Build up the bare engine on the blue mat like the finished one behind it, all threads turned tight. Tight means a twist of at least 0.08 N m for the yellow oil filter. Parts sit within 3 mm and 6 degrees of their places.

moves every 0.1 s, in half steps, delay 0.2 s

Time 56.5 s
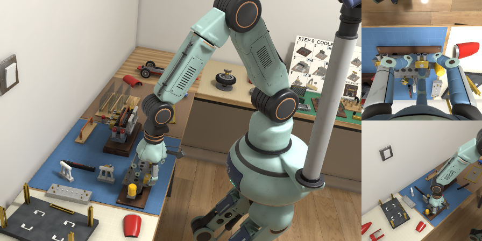C532 R502696471500600500435500424023t500480645i517510646m485509646e548562494

Rt499513494
Rt499513494
Rt499510496i486491493m514493493
R502502501t500503499i495497498m505497498
Rt500499500i501500500m499500500
R502502501t500498500i502501500m498501500
hold
R500500500
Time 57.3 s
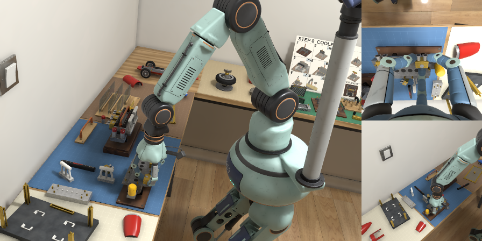C532 R503696471500600500435500424026t500479646i518511646m483510647e548562494

hold
hold
hold
R500486500
R500470500500498500500t500499500i501500500m499500500
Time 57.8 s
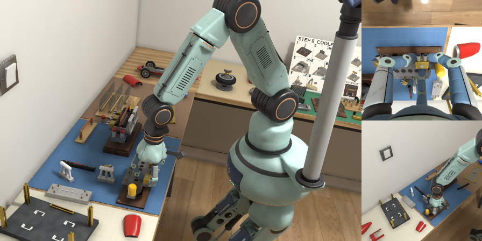C532 R503696471500600500435500424028t500478646i519512646m482511646e548562494

R492458506501490498500t500501500
R480458514501480496500t500499500i502501500m497502500
R465474526499472496500t500499501
R454496535499466496500t500498501
